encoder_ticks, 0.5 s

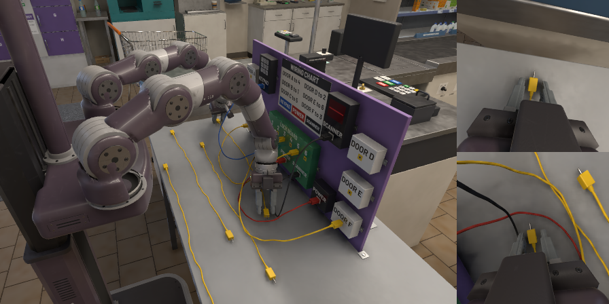R joints -16 66 7 81 152 -45 -30, 469 -151 867, -15 -39 -91, -93 36 0, 32. L joints 24 81 -5 62 141 -37 -85, 544 498 867, 1 42 -91, 100 -3 0, 34. Torso joints 796. Base. Camera 107 -747 1537, 31 78 -55, 93 -37 0
1870,2798,2128,2965,3778,1536,1704,32,2322,2972,1990,2753,3649,1626,1079,34,796,0,0,2048

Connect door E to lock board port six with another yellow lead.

1868,2792,2132,2974,3771,1545,1714,0,2322,2967,1992,2760,3646,1629,1082,0,796,0,0,2048
